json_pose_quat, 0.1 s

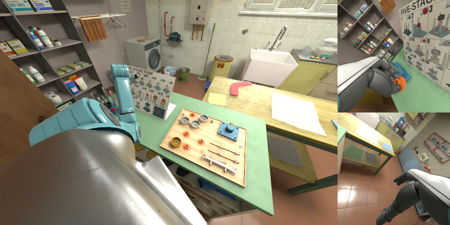R 371 -450 1142, 0 0 -100, 97 -24 0, 96, tips 15 -12 123, 21 106 124, 4 106 125. L 197 691 1036, -1 -1 -100, 24 -97 1, 13, tips 15 -33 124, 24 -61 125, 7 -61 125. Base. Head 53 45. Camera 89 65 1459, 43 57 -70, 80 -60 0
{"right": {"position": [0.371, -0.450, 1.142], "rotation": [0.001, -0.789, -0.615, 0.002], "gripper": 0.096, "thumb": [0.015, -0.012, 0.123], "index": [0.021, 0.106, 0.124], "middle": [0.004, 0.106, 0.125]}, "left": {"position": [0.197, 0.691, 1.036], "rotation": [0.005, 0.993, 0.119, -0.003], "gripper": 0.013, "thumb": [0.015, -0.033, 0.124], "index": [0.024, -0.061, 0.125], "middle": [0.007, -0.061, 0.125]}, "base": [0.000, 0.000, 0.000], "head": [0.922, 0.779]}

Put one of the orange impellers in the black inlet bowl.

{"left": {"position": [0.168, 0.737, 1.050], "rotation": [0.000, 0.989, 0.149, -0.001], "gripper": 0.000, "thumb": [0.016, -0.047, 0.119], "index": [0.023, -0.054, 0.122], "middle": [0.006, -0.054, 0.122]}}
